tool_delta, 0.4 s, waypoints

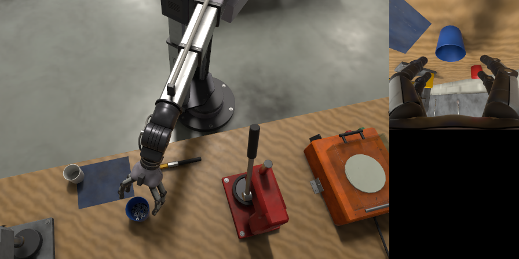R -149 948 198, -25 80 -54, 91 -1 -42, 101, tips 18 -59 146, 18 59 147, -18 59 147, -18 -59 147. Camera 1069, 2 90 43, 100 -3 0

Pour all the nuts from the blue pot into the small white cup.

R482490513500500500499t500500500i500500499m500500499r500500499
